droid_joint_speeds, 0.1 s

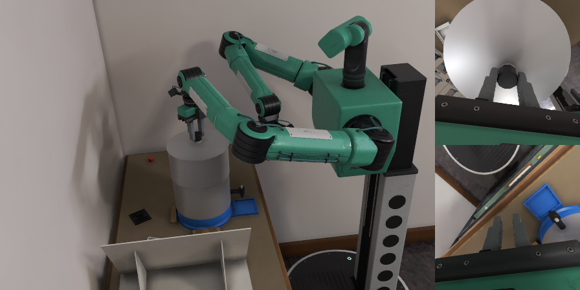R joints 113 25 -106 137 -80 71 140, 336 -60 211, 0 0 -100, 54 84 0, 18. L joints 107 15 -87 82 -75 99 -163, 599 0 366, 0 0 -100, -79 -61 0, 31. Torso joints 639. Base. Camera 596 1415 1150, -4 -86 -51, -99 8 -6

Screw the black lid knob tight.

[0.00, 0.00, 0.00, 0.00, 0.00, 0.00, 0.00, 0.84, 0.00, 0.00, 0.00, 0.00, 0.00, 0.00, 0.00, 0.60, 0.000, 0.000, 0.000, 0.00]
